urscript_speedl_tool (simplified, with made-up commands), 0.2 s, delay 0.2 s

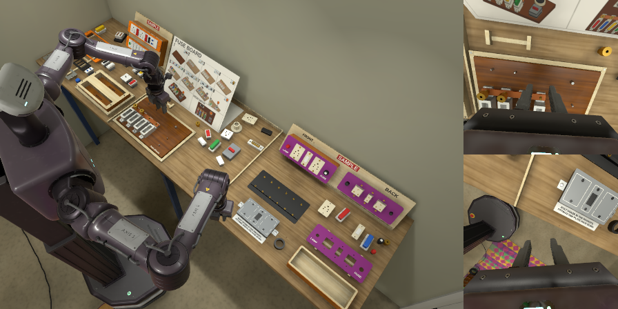R -47 1137 442, 0 100 0, 98 0 -19, 37. L -331 1176 1001, -1 100 0, 77 1 -64, 31. Base. Camera 1270, 0 85 53, 100 0 0

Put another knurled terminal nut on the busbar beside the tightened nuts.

right: speedl(in_tool([-0.002, 0.001, 0.000, 0.00, 0.00, 0.00]), a=5)
right: rq_move(168)
left: speedl(in_tool([0.010, 0.100, -0.002, -0.04, -0.02, -1.67]), a=5)
left: rq_move(182)
set_base([0.000, 0.000, 0.00])
